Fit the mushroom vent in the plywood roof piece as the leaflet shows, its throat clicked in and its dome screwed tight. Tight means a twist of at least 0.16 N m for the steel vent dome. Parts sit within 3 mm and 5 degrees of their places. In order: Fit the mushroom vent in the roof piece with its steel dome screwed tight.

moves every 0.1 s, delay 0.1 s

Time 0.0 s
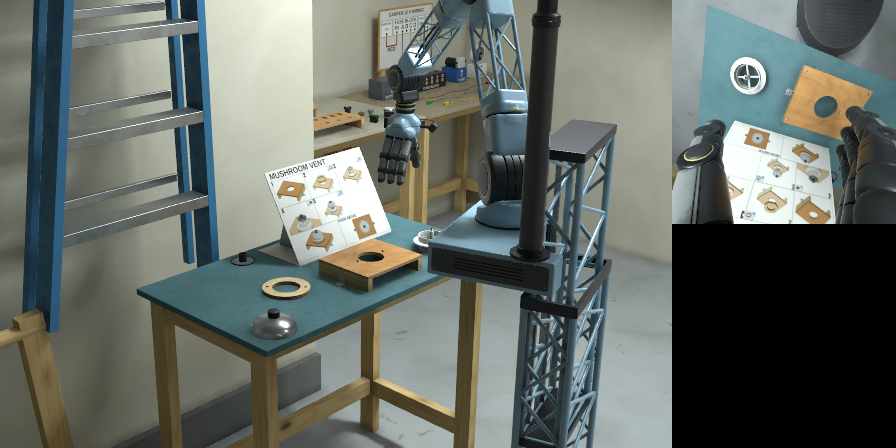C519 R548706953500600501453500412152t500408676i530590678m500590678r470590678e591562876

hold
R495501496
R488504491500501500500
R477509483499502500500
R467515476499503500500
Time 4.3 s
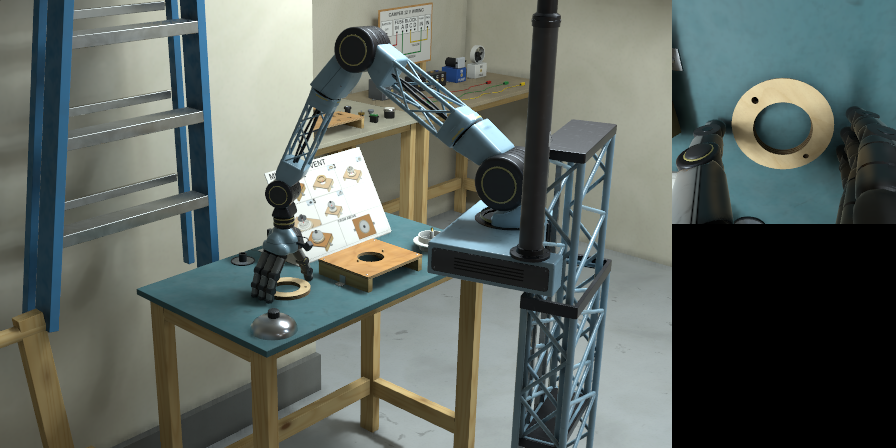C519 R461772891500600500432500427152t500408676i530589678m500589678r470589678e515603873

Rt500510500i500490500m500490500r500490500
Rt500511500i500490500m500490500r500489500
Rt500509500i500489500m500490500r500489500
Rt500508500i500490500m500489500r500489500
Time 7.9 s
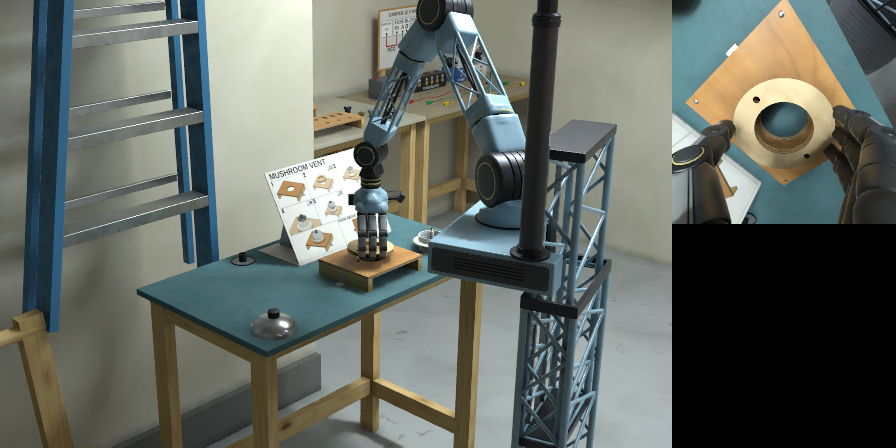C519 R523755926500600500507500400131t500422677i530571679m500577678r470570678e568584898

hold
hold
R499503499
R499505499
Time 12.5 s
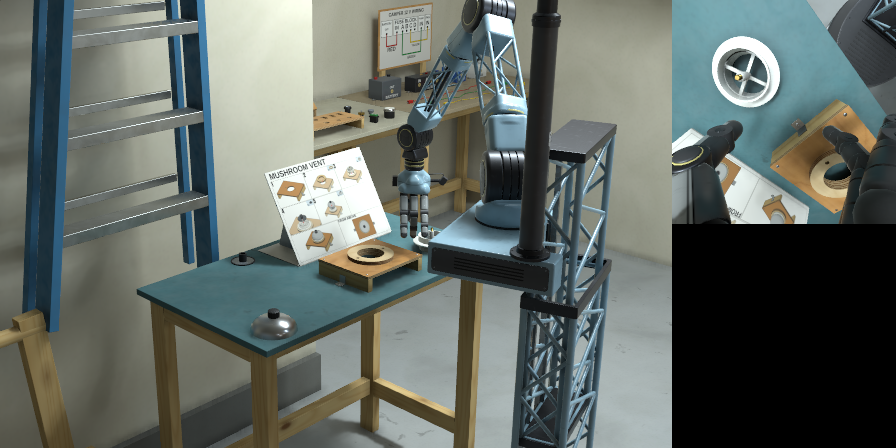C519 R558751960500600499496499400109t500431677i530625657m500563678r470620661e600588909

R529505527500503500500t500505499i500501499m500502500e514510508
R522504521500503499500t500508500i500501499m500489500r500503497e508508506
R514504514501503499500t500502500i500504496m500500499r500505495
R508503508t500501500i500505496m500502500r500503497
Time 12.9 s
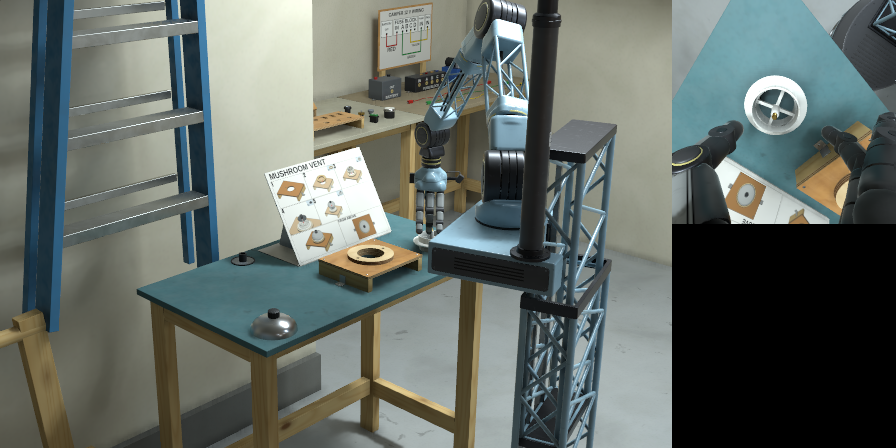C519 R571753972500600499492499400104t500433676i530621660m500561678r470619662e608592913

Rr500506495
Ri500504496m500503500
Ri500501499r500505496
Rr500503497
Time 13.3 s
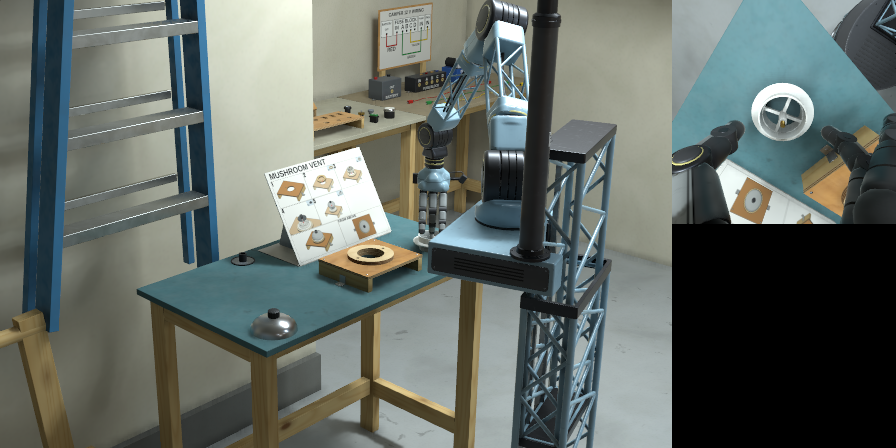C519 R573754974500600500490500400105t500434676i530625657m500563678r470622660e608593914

R500503500
R499508499
R499514499
R500519499
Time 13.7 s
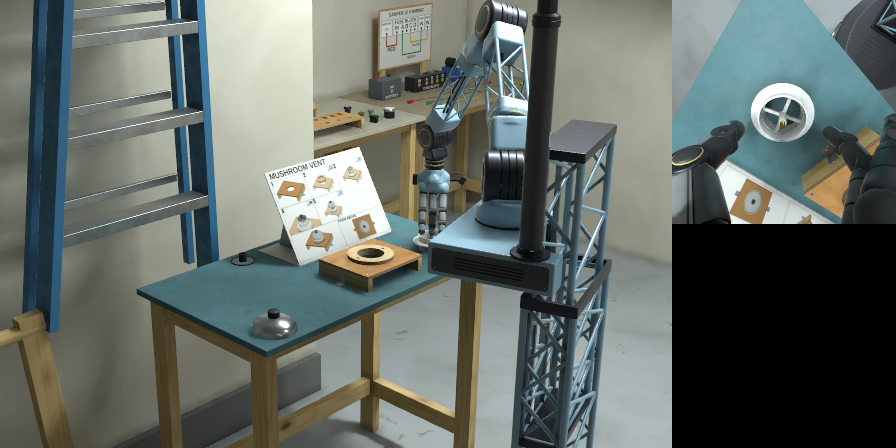C519 R572755974500600500490500400105t500435676i530625657m500564678r470625657e608594914

R500520499
R499516500
R500511500
R501508500
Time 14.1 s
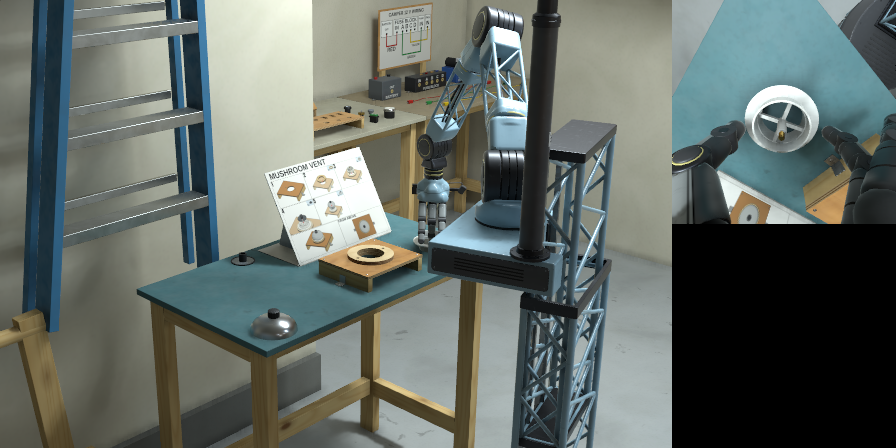C519 R572763973500600500490500400106t500435676i530625657m500564678r470625657e606599918

R501504500
R500501500
hold
hold
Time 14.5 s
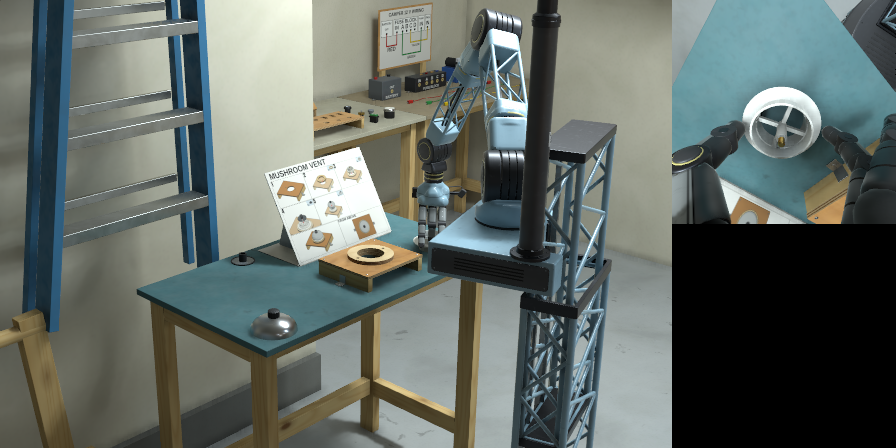C519 R572765973500600500490500400106t500435676i530625657m500564678r470625657e606600919

Rt500502500m500499500
Rt500505500m500495500
Rt500508500m500492500
Rt500511500m500489500
Rm500489500
Rt500506500m500489500
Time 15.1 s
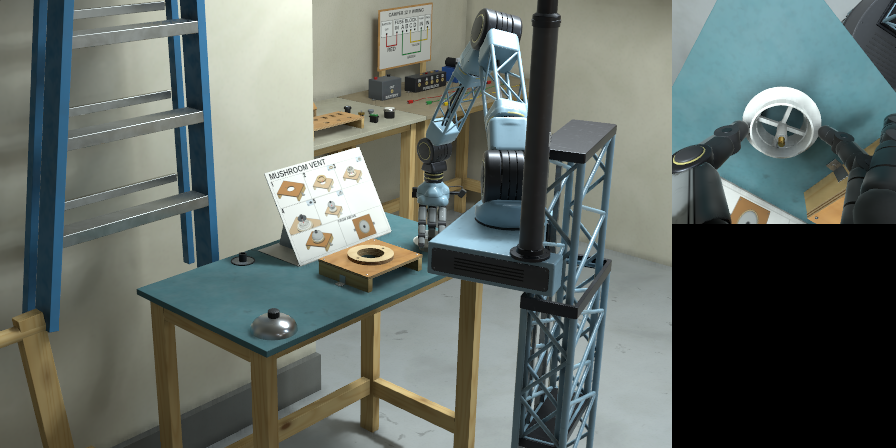C519 R572765973500600500490500400091t500441676i530625657m500556678r470625657e606600919

Rt500494500m500499500
Rt500506500i500496503m500481498r500496503
Rt500520498i500493506m500463492r500493506
Rt500531496i500493506m500452487r500493506
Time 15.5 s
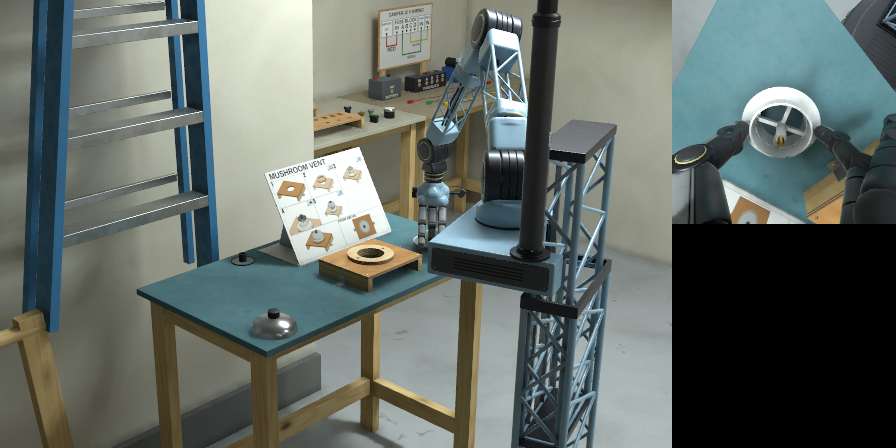C519 R572765973500600500490500400086t500442676i530624658m500551678r470624658e606600919

Ri500492506r500492506
R500498500t500533494i500492506m500449484r500492506
R500495500t500533495i500492506r500492506
R500491500i500492505m500448484r500492505
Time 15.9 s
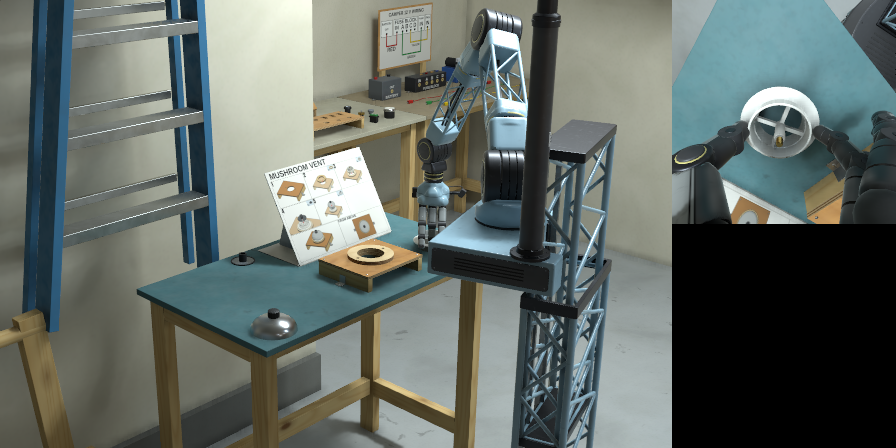C519 R572765973500600500490500400084t500443676i530614665m500551678r470614665e606600919

R500488500i500492505r500492505
R500487499i500492505r500492505
R500489499t500532494i500492505r500492505
Rt500530495m500455486r500493504
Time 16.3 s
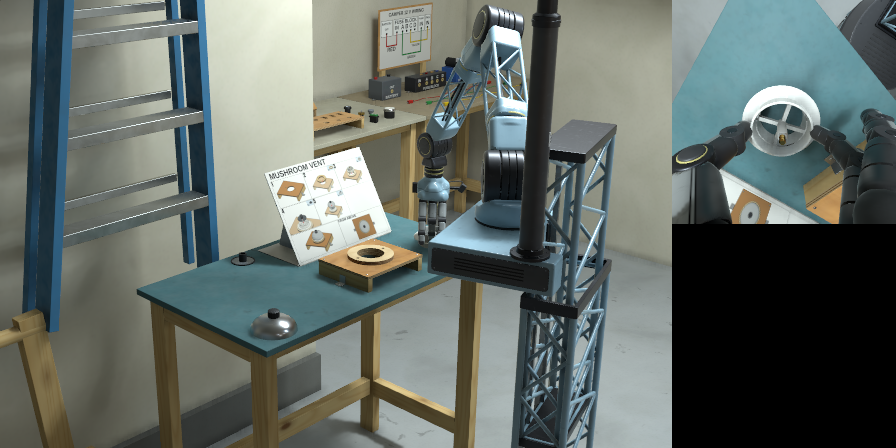C519 R573761973500600500490500400076t500446676i530605672m500546678r470605671e607597917

R499498500t500528496i500497501m500458488
Rt500527496i500499500m500459488
Rt500526496i500499500m500460489r500498500
R499498499t500525497i500497501m500461490
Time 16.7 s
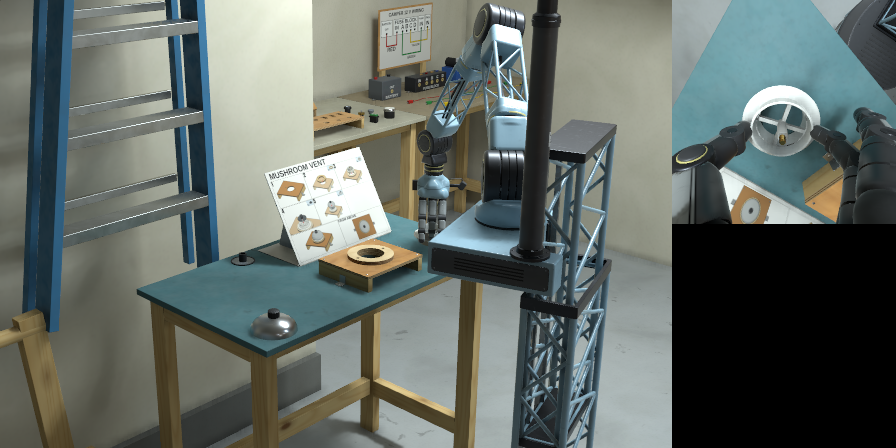C519 R572759973500600500490500400077t500446676i530599675m500546678r470598675e607596916

R495494495500501500500r500498501
R488488488500503500500i500497501r500498501
R478482478500505500500
R470479471500506500500
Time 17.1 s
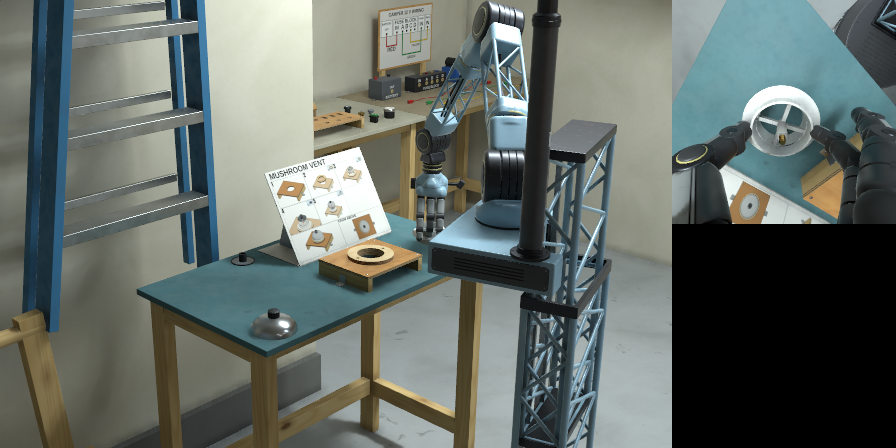C519 R570757971500600500488500401077t500446676i530596676m500546678r470596676e606594914

R464480466500507500500
R463482465499507500500t500532494m500456486
R462485464499507500500t500534493m500455485
R462487464499507500500m500455485
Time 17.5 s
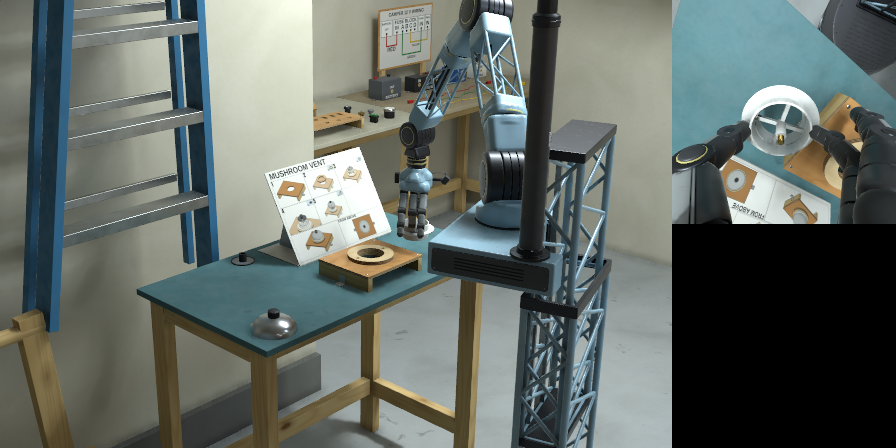C519 R556748957500600500478500402077t500444676i530595676m500545678r470595676e595584905

R462489463500507500500
R462491463500507500500
R462494462499507500500
R462498464499506500500
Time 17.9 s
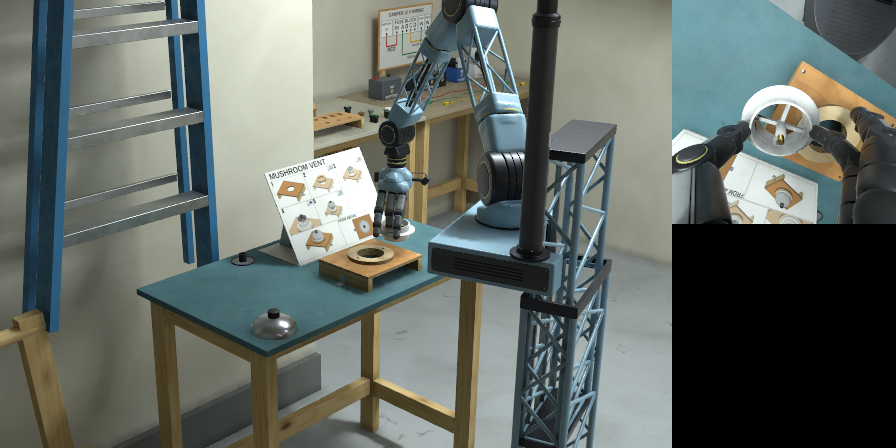C519 R539744942500600501468501405077t500445676i530595676m500544678r470595676e583578896

R466503468499506500500
R472506473499507500500
R481508481500506500500
R489507489500504500500
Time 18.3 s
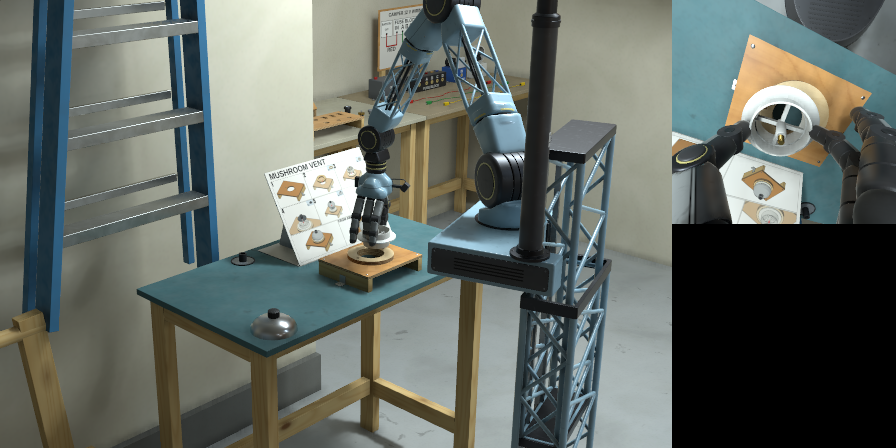C519 R525745928500600500458500409077t500445676i530595676m500545678r470595676e571577891

R495504495
hold
hold
R500503500
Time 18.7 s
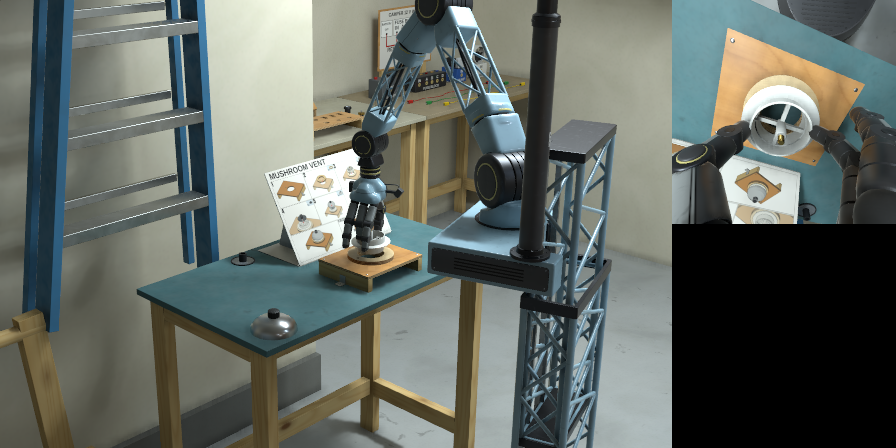C519 R522747925500600500455500411077t500445676i530595676m500545678r470595676e567577890

R500506500
R500507500
R500507500
R500507500
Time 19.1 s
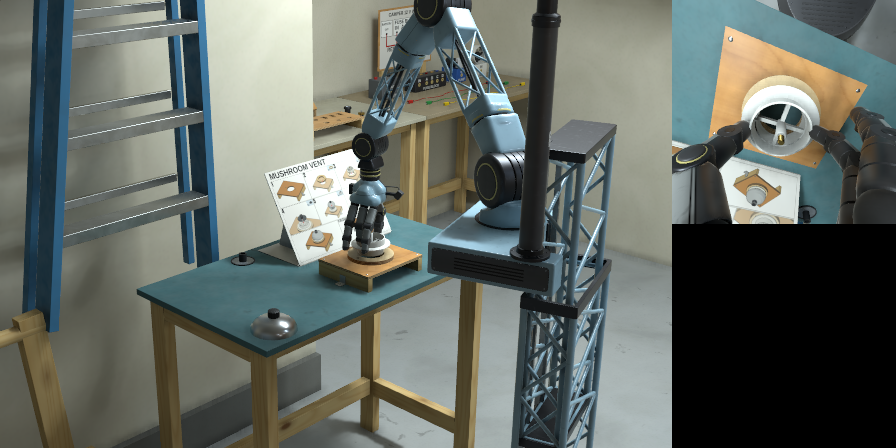C519 R522749925500600500455500411077t500445676i530595676m500545678r470595676e566579891

R500507500
R500507500
R500507500
R500507500
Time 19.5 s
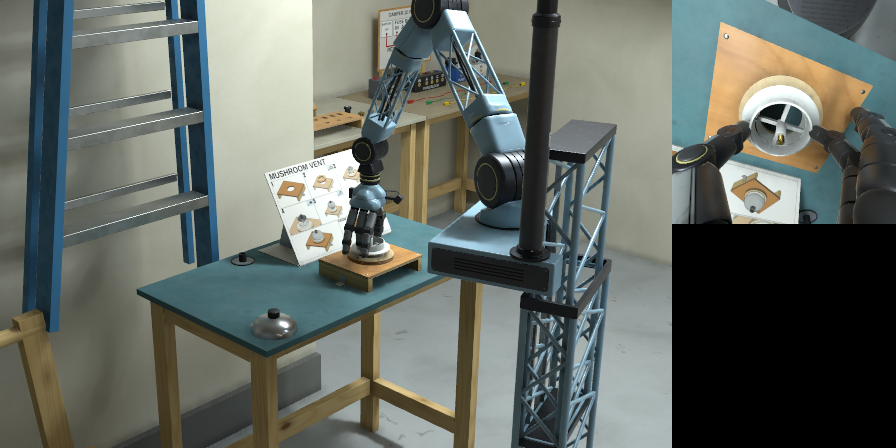C519 R522752925500600500455500411077t500445676i530595676m500545678r470595676e564581893

R500507500
R500504500
hold
hold
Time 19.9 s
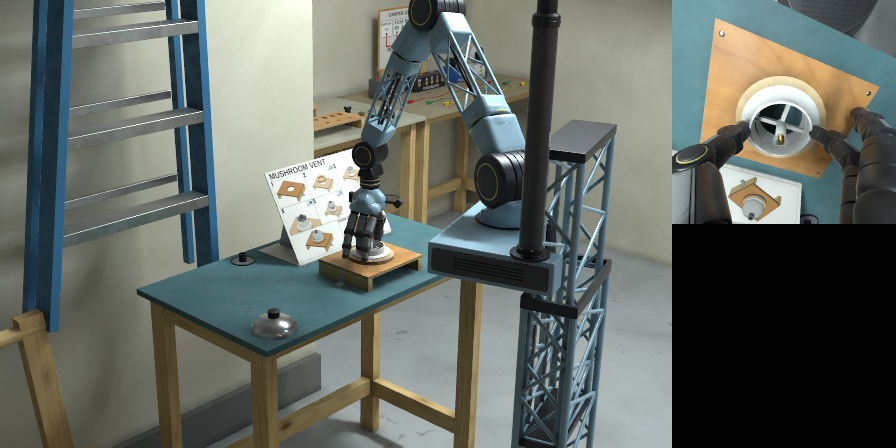C519 R522755925500600500455500411076t500445676i530595676m500545678r470595676e563583894

R500503500
R500507500
R500508500
R500510500
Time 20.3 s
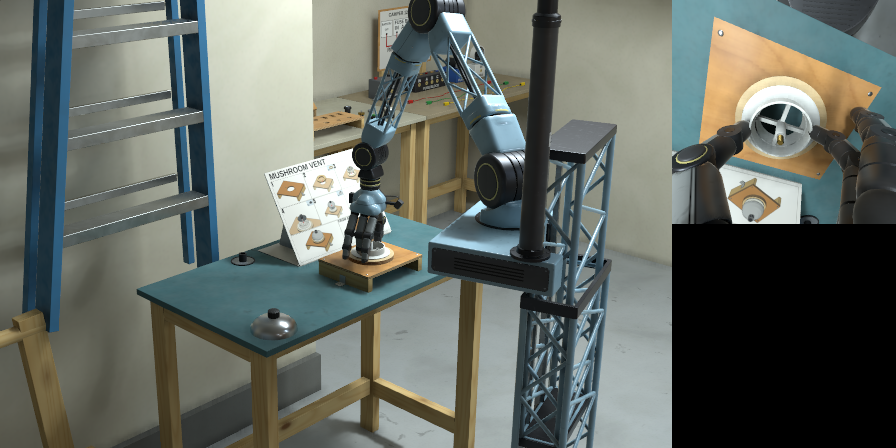C519 R522755925500600500455500411076t500444676i530595676m500544677r470595676e563583895

R500512500
R499513500
hold
hold
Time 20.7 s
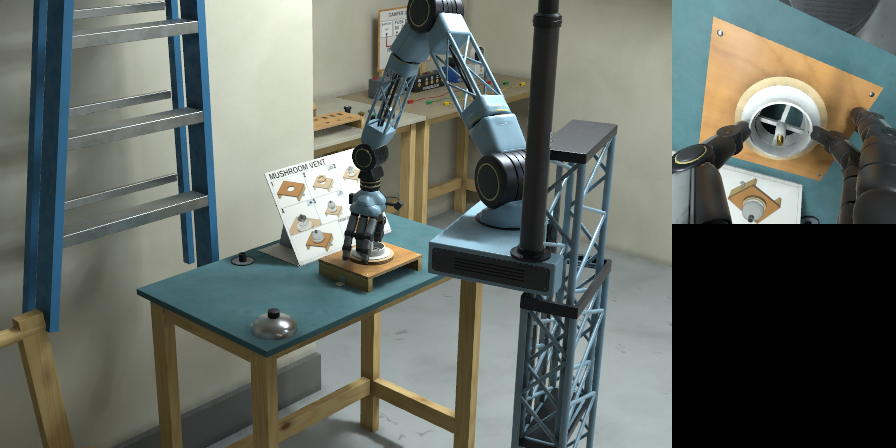C519 R522756925500600501455501411076t500444676i530595676m500544676r470595676e561583895

R500508500
R500503500
R500499501
R500496500
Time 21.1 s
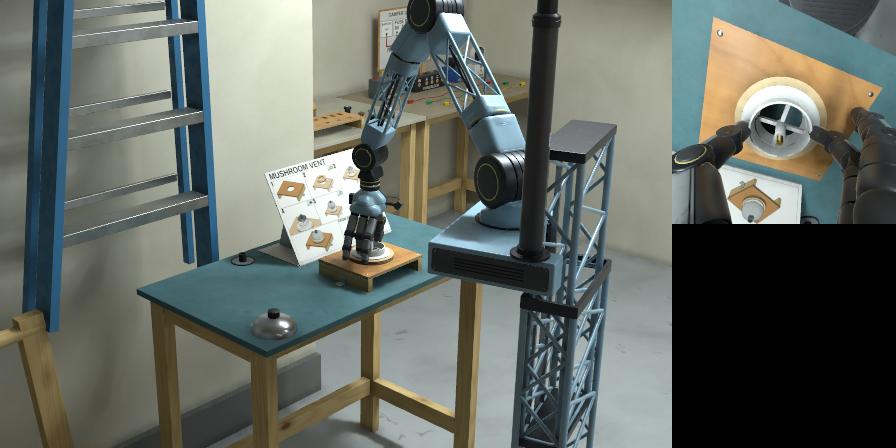C519 R522756925500600500455500411076t500444676i530595676m500544676r470595676e562583894

R499495500
hold
hold
R499497500t500517499m500476496
R500499500t500501500m500499500
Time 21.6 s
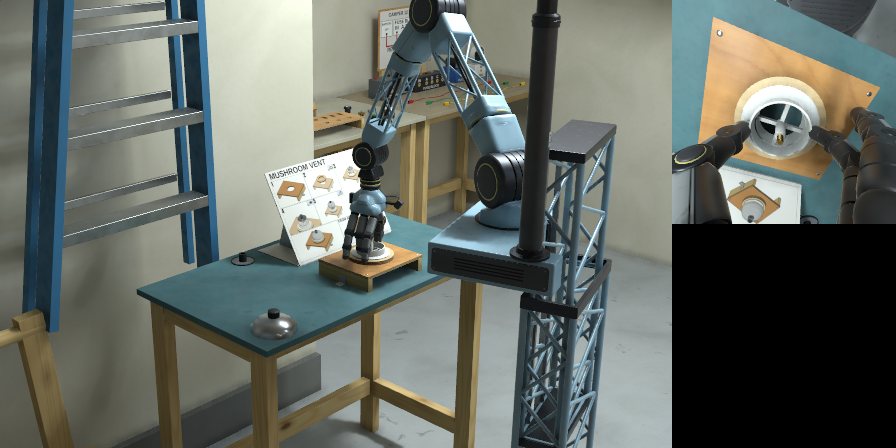C519 R522756925500600499455499411077t500444676i530595676m500544677r470595676e564583895

R500498500t500499500m500501500
R500497500
R500493500t500499500
R500487500m500500499
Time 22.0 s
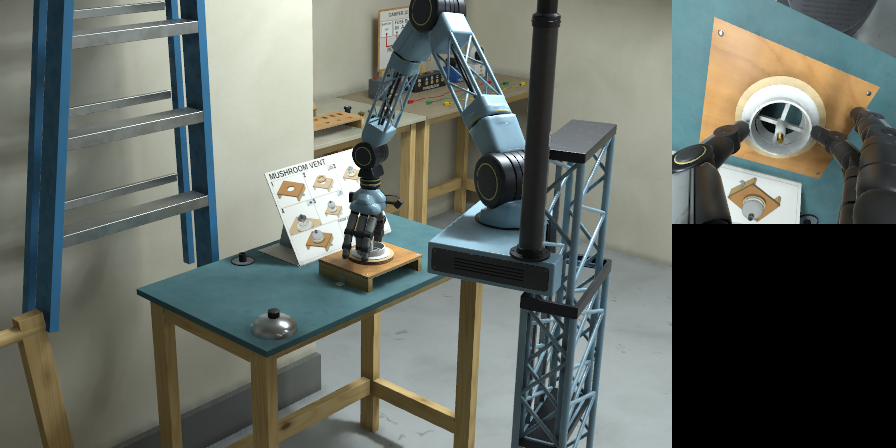C519 R522755925500600499455499411081t500442676i530595676m500546677r470595676e563583895

R500479500t500497500m500502500
R500475500t500496500i500509496m500505500r500509496e508484485
R500479500t500494500i500517491m500508501r500517491e507487487
R499486500t500495500i500517490m500510501r500520488
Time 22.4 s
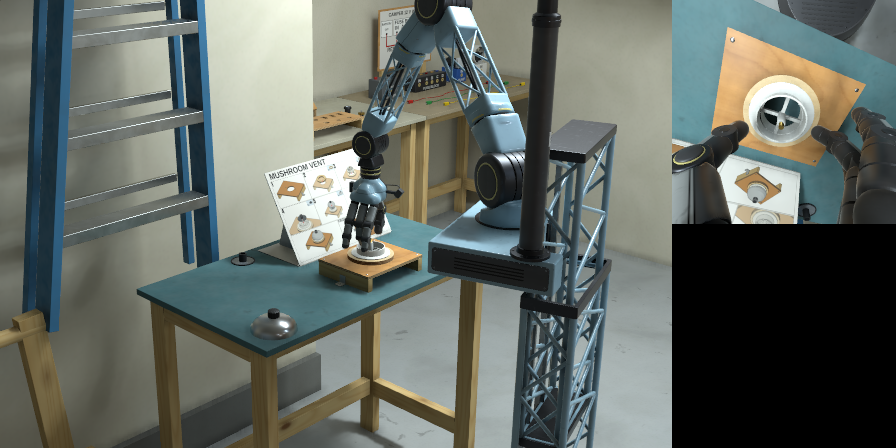C519 R522746925500600500455500411087t500439676i530600674m500549677r470599674e566578890

R500494500t500496500i500516489m500508501r500519487
R500498500t500498500i500514489r500513490
Ri500511492r500508493
Rt500502499i500507495m500501500r500503497
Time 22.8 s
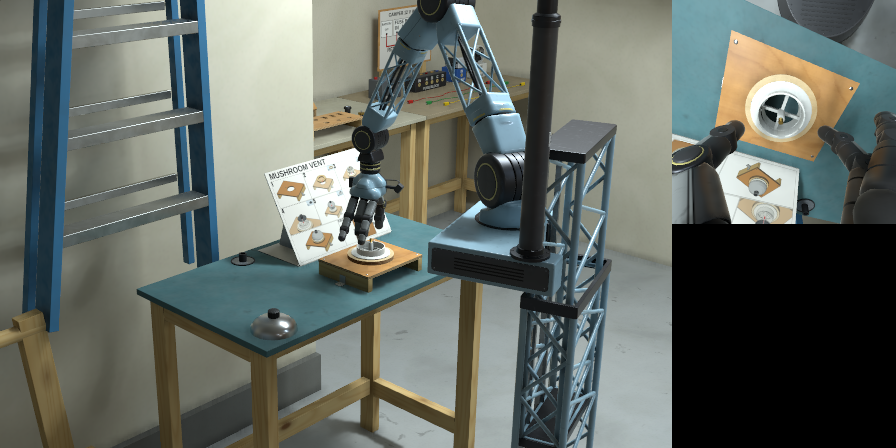C519 R522743925500600500455500411100t500434676i530620661m500558678r470621660e568575888

R500499499i500503497m500498500r500504496
R497494493t500505500m500495500r500505495
R493489485t500508500m500491500
R483483477t500511500m500489500
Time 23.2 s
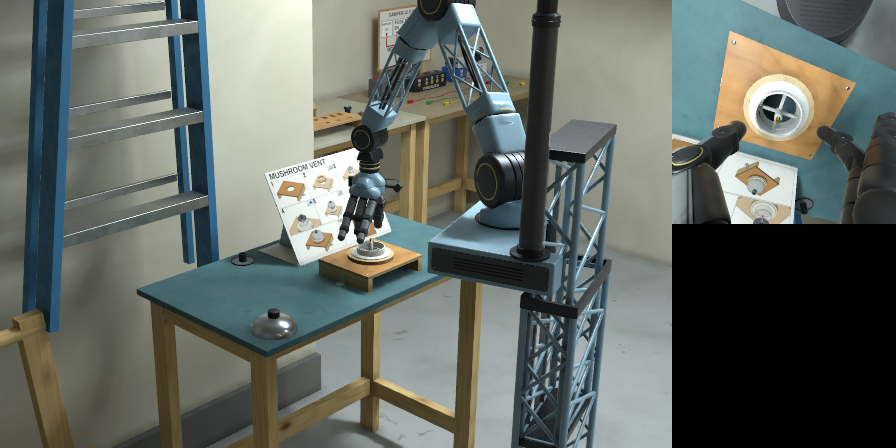C519 R521742923500600500455500411094t500437676i530620661m500555678r470619662e568575887

R473480472500499500500t500511500m500489500
R462482474t500509500m500489500
R455488480500499500500t500507500m500488500
R450494487500499500500t500508500m500489500
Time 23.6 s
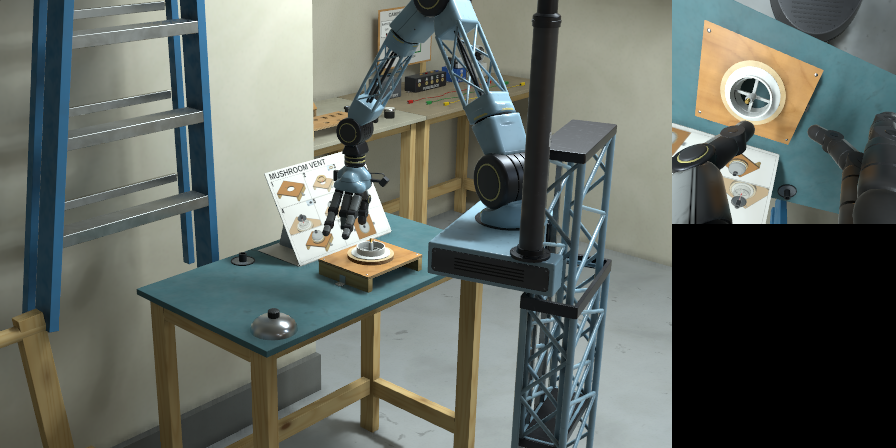C519 R508734912500600500456500410070t500449676i530619662m500542678r470619662e565570879

R448499493500499500500t500510500m500495500
R448502498500499500500t500511500m500496500
R448505502500499500500t500512500
R448507505500499500500t500506499i500504496m500487497r500504496
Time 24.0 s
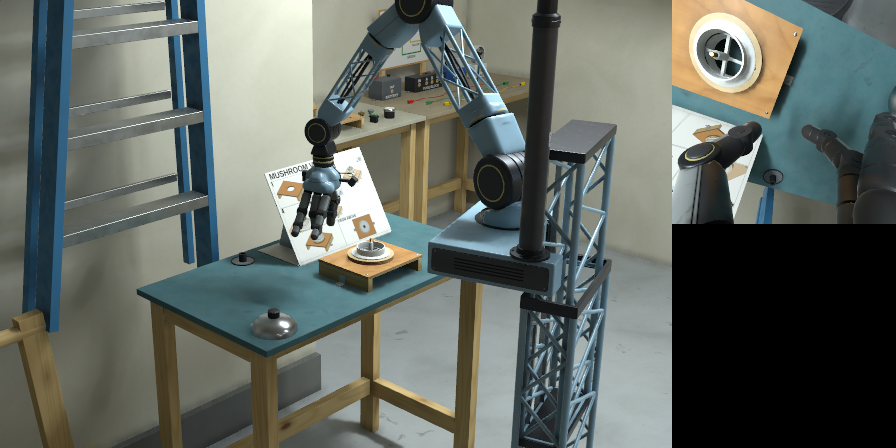C519 R486734910500600500457500410051t500459676i530619662m500534678r470619662e553575878

R449509507500499501500t500501500i500505495m500499500r500505495
R450511510500498501500t500502500r500506495
R451513512t500502500
R451514515r500504497
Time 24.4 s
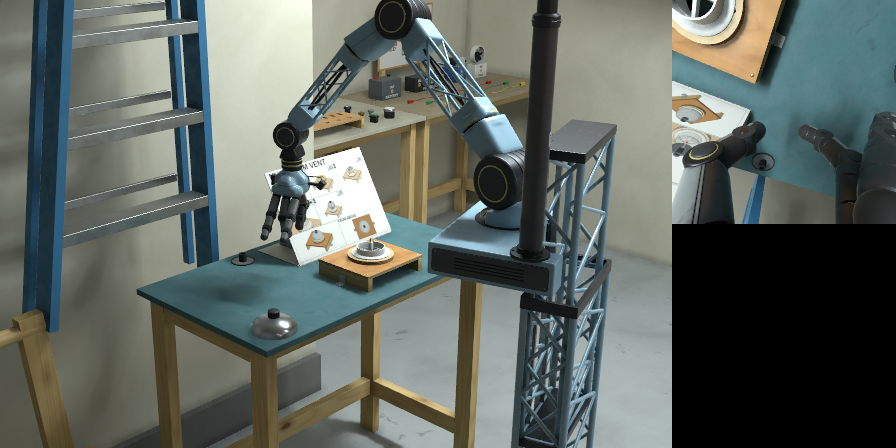C519 R464738913501600500459500409044t500464676i530619662m500531678r470621661e540586882

R452515517501499501500r500502498
R455517520t500501500
R457519522500499501500
R459521526500499501500r500501499
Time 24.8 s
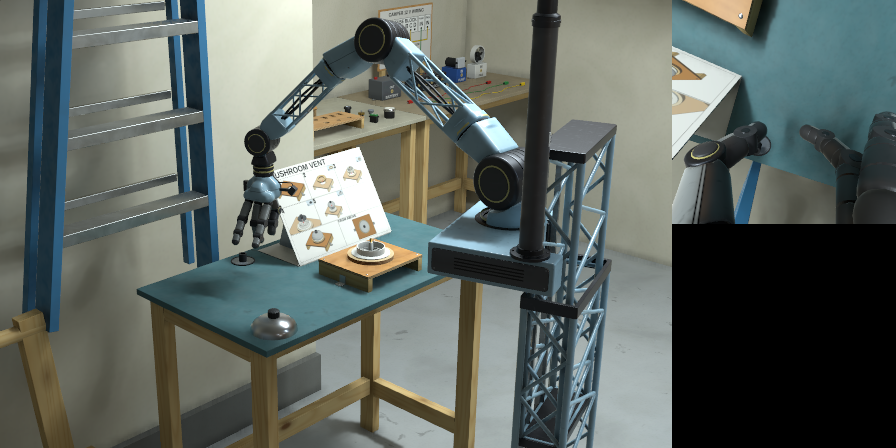C519 R443745921501600500460500408043t500465676i530619662m500532678r470624658e528601887

R462522529501499501500
R467523533501499501500
R473524536501499501500
R483523536501499501500
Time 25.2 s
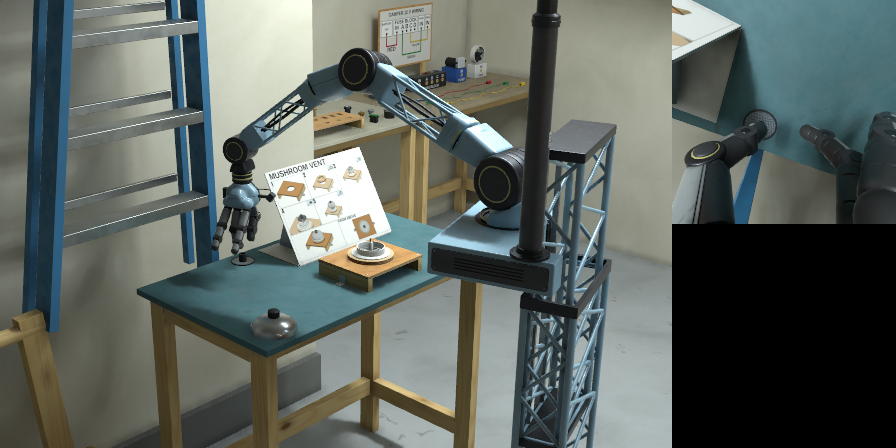C519 R428754933501600499461500408043t500465676i530619662m500532678r470625657e517621892

R492520532501499501500
R498514524
R501509516501499501500
R502504508
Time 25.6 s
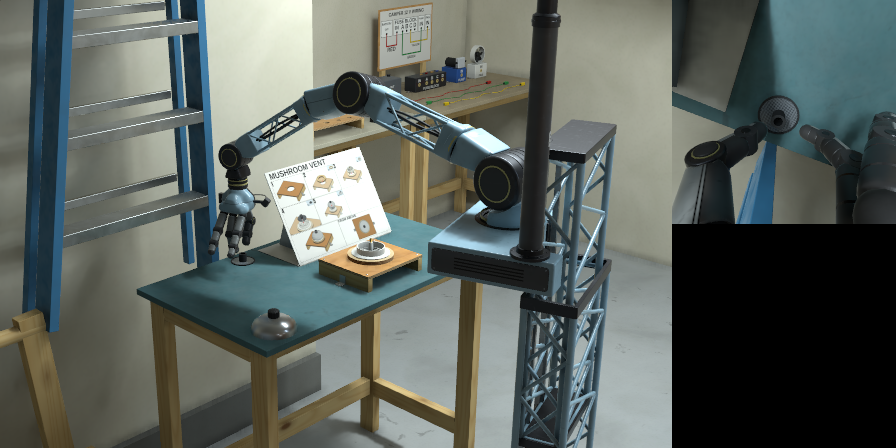C519 R424761945501600499463500407043t500465676i530619662m500532678r470625657e514638897

hold
R500499500
hold
R500501500
R501506499
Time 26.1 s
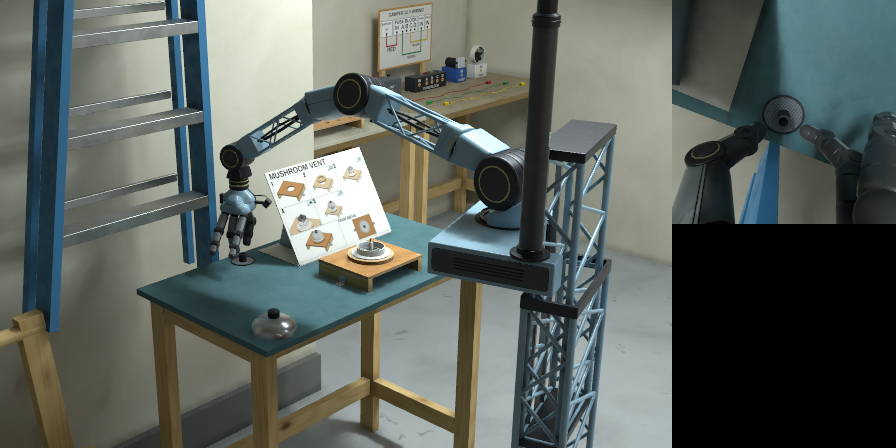C519 R425762947500600500463500407043t500465676i530619662m500532678r470625657e514639898

R501511499
R501515499
R500515499
R500512500
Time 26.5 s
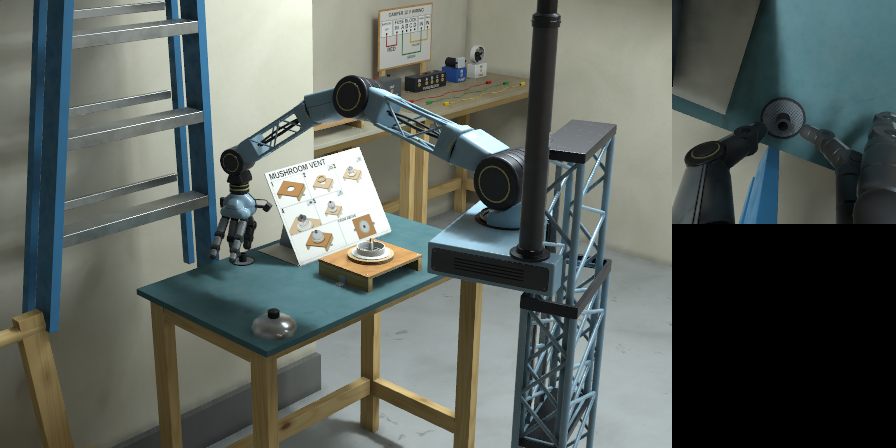C519 R425766946500600500463500407043t500465676i530619662m500532678r470625657e513641898

R500507500
hold
hold
hold
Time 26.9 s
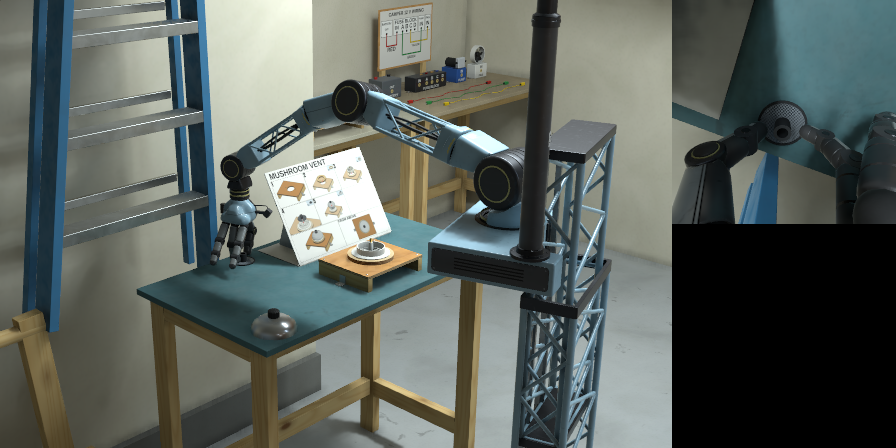C519 R425770946500600500463500407043t500465676i530619662m500532678r470625657e513644898

Rt500503500m500497500
Rt500506500m500493500
Rt500510500m500490500
Rt500511500m500489500
Rt500510500m500495500
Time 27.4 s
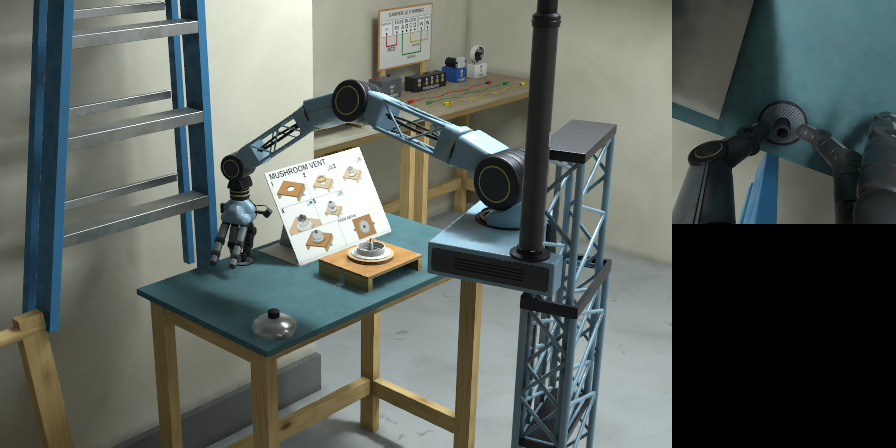C519 R425770946500600500463500407032t500470676i530619662m500526678r470625657e513644898

Rt500504500m500495500
Rt500501500m500497499
Rt500504498i500504497m500489496r500496503
Rt500509496i500499500m500483493r500493506
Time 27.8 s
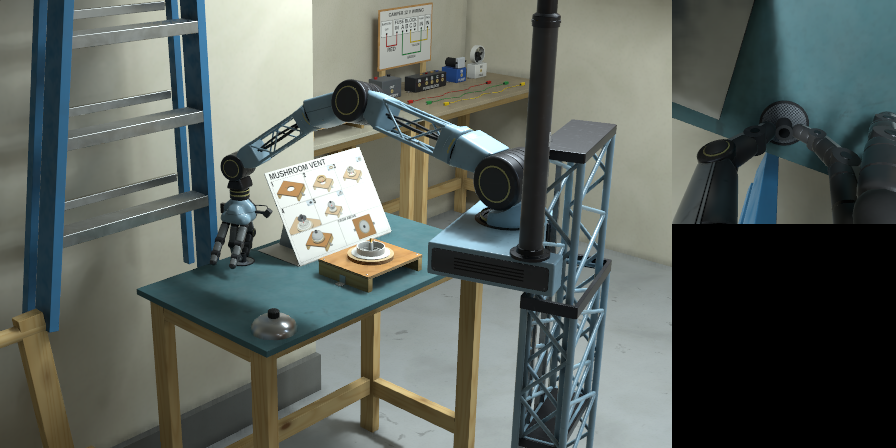C519 R425770946500600500463500407021t500477676i530619662m500521679r470625657e513644898

Rt500511496i500495504m500482493r500492506
R500499500i500492506r500492506
R500497500i500492506r500492506
R500493500i500492505r500492505
